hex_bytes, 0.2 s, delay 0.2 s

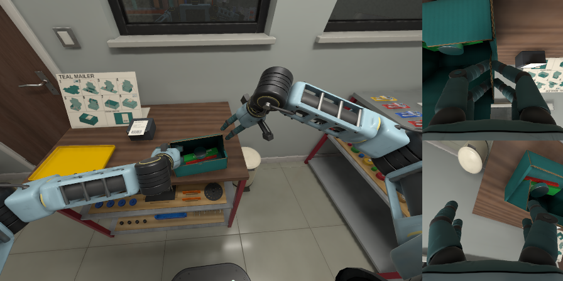R 108 342 407, -9 86 51, -89 16 -44, 112, tips 19 -66 131, 19 66 131, -19 65 132, -19 -66 131. L -143 424 352, -7 60 80, -100 -3 -7, 0, tips 18 4 130, 19 -8 130, -19 -5 130, -19 7 130. Base. Head -6 46. Camera 1293, 0 72 70, 100 0 0

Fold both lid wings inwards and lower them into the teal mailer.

65A9ED8237658C352C000800800800800800800800800800800800800800804802800800800FFF800800800800800800800800800800800800800800800800800
